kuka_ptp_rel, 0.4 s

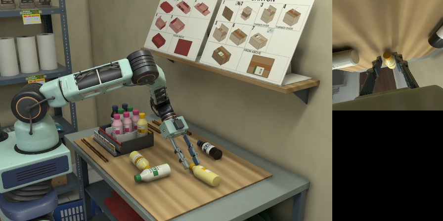R joints 28 71 51 94 83 -90 149, 555 -138 51, 2 -71 -70, 100 4 -1, 42. Torso joints 435. Base. Camera -231 -1136 726, 53 78 -34, 83 -56 -1

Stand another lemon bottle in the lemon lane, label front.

PTP_REL {A1 -0.03, A2 0.68, A3 -0.60, A4 -0.45, A5 -0.53, A6 0.55, A7 0.07}
